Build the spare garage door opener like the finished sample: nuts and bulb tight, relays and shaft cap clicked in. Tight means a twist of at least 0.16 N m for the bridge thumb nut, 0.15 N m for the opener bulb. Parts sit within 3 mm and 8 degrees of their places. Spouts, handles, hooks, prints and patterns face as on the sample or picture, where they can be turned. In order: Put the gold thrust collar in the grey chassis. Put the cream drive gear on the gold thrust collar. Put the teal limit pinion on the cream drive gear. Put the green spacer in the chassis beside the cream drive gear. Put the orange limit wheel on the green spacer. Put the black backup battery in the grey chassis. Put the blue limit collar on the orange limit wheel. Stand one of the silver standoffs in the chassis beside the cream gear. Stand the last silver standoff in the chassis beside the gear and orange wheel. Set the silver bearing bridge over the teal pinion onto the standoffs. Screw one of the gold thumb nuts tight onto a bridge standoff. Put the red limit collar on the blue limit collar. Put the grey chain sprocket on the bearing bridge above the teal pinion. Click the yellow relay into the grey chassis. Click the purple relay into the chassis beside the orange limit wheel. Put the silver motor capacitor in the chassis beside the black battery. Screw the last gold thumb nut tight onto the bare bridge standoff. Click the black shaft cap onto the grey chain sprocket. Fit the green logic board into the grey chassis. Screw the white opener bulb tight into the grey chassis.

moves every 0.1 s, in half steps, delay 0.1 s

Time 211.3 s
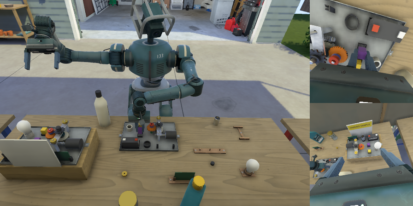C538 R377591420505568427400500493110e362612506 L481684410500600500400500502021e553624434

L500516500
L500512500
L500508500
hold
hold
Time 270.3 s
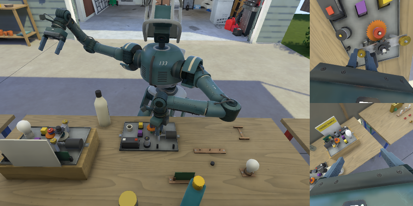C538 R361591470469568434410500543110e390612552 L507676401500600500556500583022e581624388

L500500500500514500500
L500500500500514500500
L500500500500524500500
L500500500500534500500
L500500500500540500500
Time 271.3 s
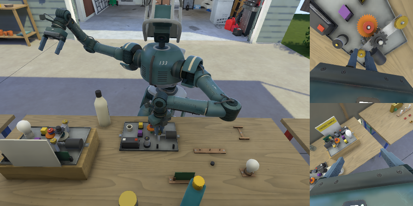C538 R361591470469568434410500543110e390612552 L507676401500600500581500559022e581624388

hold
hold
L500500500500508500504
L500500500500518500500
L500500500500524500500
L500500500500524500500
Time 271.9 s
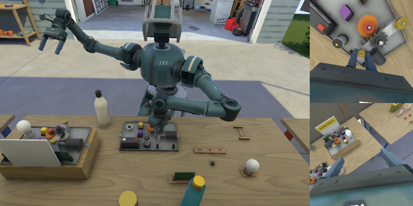C538 R361591470469568434410500543110e390612552 L507676401500600500584500555022e581624388

L500500500500516500500
hold
hold
L500500500500504500500
L500500500500508500500
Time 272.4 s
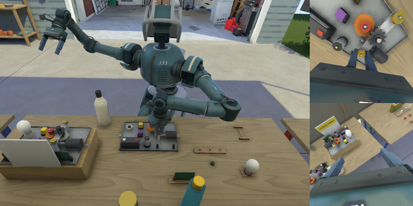C538 R361591470469568434410500543110e390612552 L507676401500600500589500546022e581624388

L500500500500508500500
L500500500500508500500
hold
hold
L500500500500506500500
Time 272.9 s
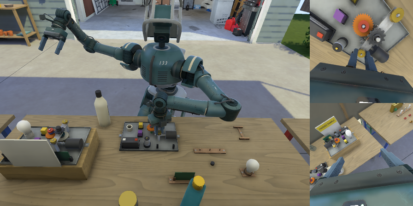C538 R361591470469568434410500543110e390612552 L507676401500600500591500541022e581624388

L500500500500508500500
L500500500500508500500
L500500500500508500500
hold
hold
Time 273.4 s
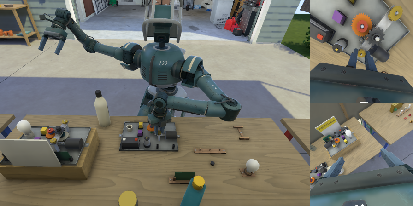C538 R361591470469568434410500543110e390612552 L507676400500600500593500537022e581624388

L500500500500502500510
L500500500500502500509
hold
hold
hold
hold
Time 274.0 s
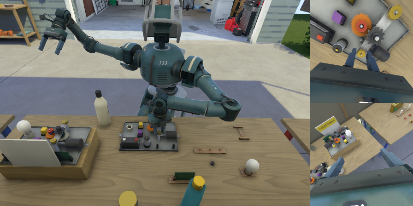C538 R361591470469568434410500543110e390612552 L507676400500600500593500536031e581624388

L500482500
L504462498500500500504
L523450487
L545454472
L567478456
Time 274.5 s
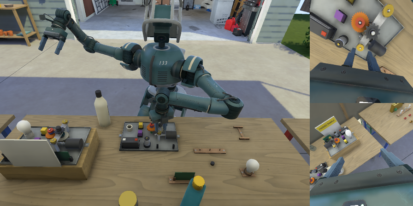C538 R360591470469568434410500543110e390612552 L510669399500600500593500536035e583621388

L579504448
L583520446
L583520446
L585520447
L586520448500500500500
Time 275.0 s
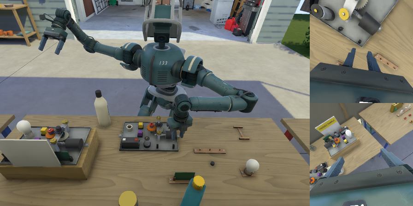C538 R361591470469568434410500543110e390612552 L531670385500600500593500536035e603620398

L588522450
L588522450
L588520452
L589520455
L585520457500500500500
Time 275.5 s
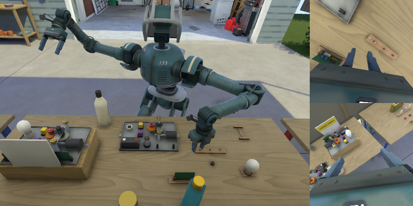C538 R361591470469568434410500543110e390612552 L555676372500600500594500535035e618620411

L576518461
L562514470
L540510481
L520504490
hold
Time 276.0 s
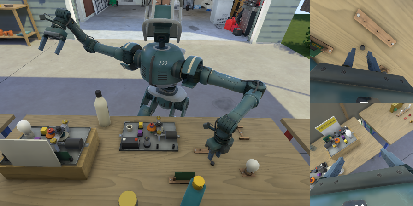C538 R361591470469568434410500543110e390612552 L572680364500600500594500535035e623618418

hold
hold
hold
L502520501
L503542500
L503550500500498500500
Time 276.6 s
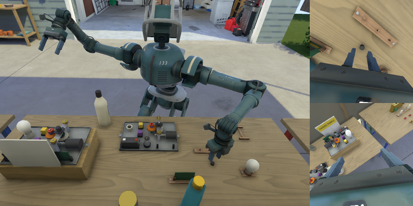C538 R360591470469568434410500543110e390612552 L572683364501600500594499535035e623618418

L502546501
L500538500
L501530498
L500518500
hold
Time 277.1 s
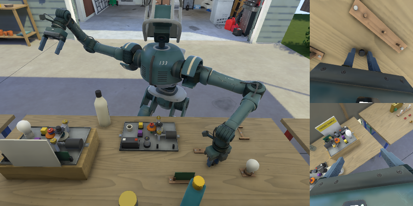C538 R361591470469568434410500543110e390612552 L573692364500600500593500536035e622619417

hold
L500500500500500503475
hold
L500500500500500500500
hold
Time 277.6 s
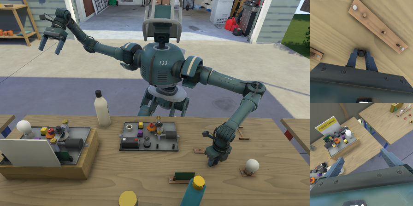C538 R361591470469568434410500543110e390612552 L573693364500600500593500536020e623619418

hold
hold
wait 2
L497484500
L491466505
L469454517
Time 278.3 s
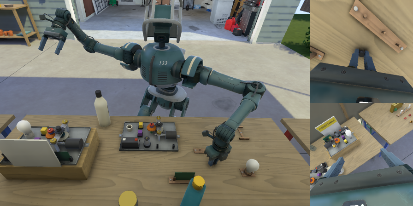C538 R361591470469568434410500543110e390612552 L572691364500600500593500536017e622619417

L445454528
L424462535
L416468539
L413472543
Re501500498 L415472547e464502459
